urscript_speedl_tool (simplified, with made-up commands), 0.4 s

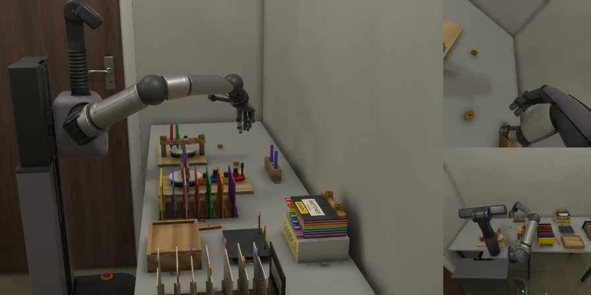R 71 507 1816, -1 100 0, 52 0 86, 26, tips 13 20 105, 20 59 106, 5 58 105, -8 34 55. Base. Camera 655, 0 30 95, 100 1 0

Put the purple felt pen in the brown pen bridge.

speedl(in_tool([-0.184, 0.035, 0.030, 0.01, 0.00, 0.66]), a=5)
rq_move(170)
set_thumb([0.000, 0.000, 0.000])
set_index([0.000, 0.000, 0.000])
set_middle([0.000, 0.000, 0.000])
set_ring([0.000, 0.000, 0.000])
set_base([0.000, 0.000, 0.000])
